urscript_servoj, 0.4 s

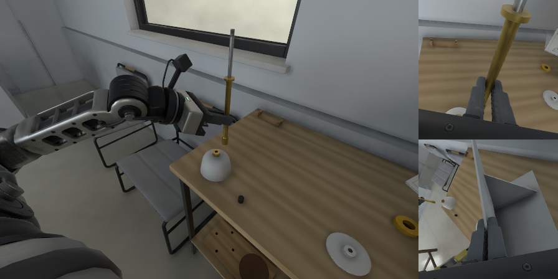R joints 119 67 -96 50 -46 99 -27, 483 -452 1151, 34 68 -65, 50 -72 -49, 3. L joints 13 70 -6 139 -118 46 21, 436 194 1019, 74 -52 -42, -57 -82 0, 11. Torso joints 357. Base. Head 31 39. Camera 114 44 1241, 67 40 -63, 52 -86 0
servoj([2.0809, 1.1748, -1.6709, 0.8762, -0.7948, 1.7326, -0.4714]) # right
rq_move(249) # right
servoj([0.2255, 1.2230, -0.1098, 2.4186, -2.0509, 0.8111, 0.3584]) # left
rq_move(230) # left
set_torso([0.357])
set_base([0.000, 0.000, 0.0000])
set_head([0.5415, 0.6801])

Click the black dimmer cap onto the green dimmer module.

servoj([2.0823, 1.1760, -1.6703, 0.8762, -0.7928, 1.7345, -0.4676]) # right
rq_move(255) # right
servoj([0.2242, 1.2234, -0.1084, 2.4201, -2.0529, 0.8116, 0.3603]) # left
rq_move(255) # left
set_base([0.000, 0.000, 0.2491])
